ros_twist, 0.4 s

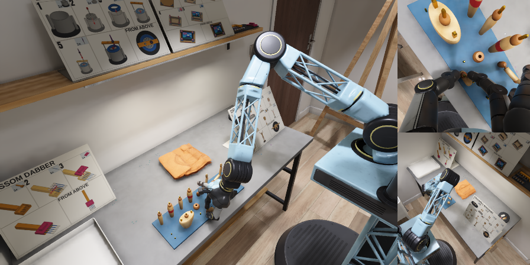R 428 531 39, 33 25 -91, 83 -53 16, 15, tips 0 -20 176, 30 125 157, 0 18 178, -30 122 160. Base. Camera -63 919 880, 66 -49 -57, -63 -78 -6

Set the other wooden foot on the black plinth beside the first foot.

twist: {linear: {x: 0.000, y: 0.000, z: 0.000}, angular: {x: 0.00, y: 0.00, z: 0.00}}
gripper: {position: 0.000}
thumb: {thumb_x: 0.000, thumb_y: 0.014, thumb_z: -0.007}
index: {index_x: 0.000, index_y: -0.011, index_z: 0.010}
middle: {middle_x: 0.000, middle_y: -0.028, middle_z: -0.011}
ring: {ring_x: 0.000, ring_y: -0.010, ring_z: 0.009}
cmd_vel: {linear: {x: 0.000, y: 0.000}, angular: {z: 0.000}}
